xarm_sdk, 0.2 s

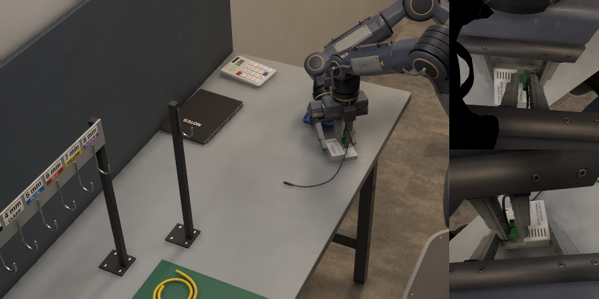R 446 177 19, -53 65 -54, 78 63 0, 69. L 437 167 41, 0 0 -100, -77 -63 0, 14. Camera -77 1647 1273, 40 -67 -63, -88 -47 -6
right.set_servo_cartesian([445.6, 176.9, 19.2, -179.7, -57.3, 128.8])
right.set_gripper_position(535)
left.set_servo_cartesian([437.5, 167.1, 41.0, -179.8, -0.1, -50.8])
left.set_gripper_position(108)

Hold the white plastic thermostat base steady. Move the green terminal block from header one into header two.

right.set_servo_cartesian([445.3, 176.3, 14.8, -180.0, -57.1, 129.1])
right.set_gripper_position(448)
left.set_servo_cartesian([437.5, 166.9, 32.4, -180.0, 0.1, -50.8])
left.set_gripper_position(3)
